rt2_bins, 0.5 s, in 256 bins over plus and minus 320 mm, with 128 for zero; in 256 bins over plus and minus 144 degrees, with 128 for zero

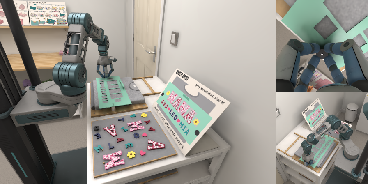R 369 292 68, 0 0 -100, -100 -5 0, 20, tips 0 -19 156, 20 0 157, 0 20 157, -20 0 157. Base. Camera 307 -775 507, 26 83 -49, 96 -28 2

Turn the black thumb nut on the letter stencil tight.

0 128 128 128 128 128 71 246 128 128 128 128 128 128 128 128 128 128 128 128 128 128 128
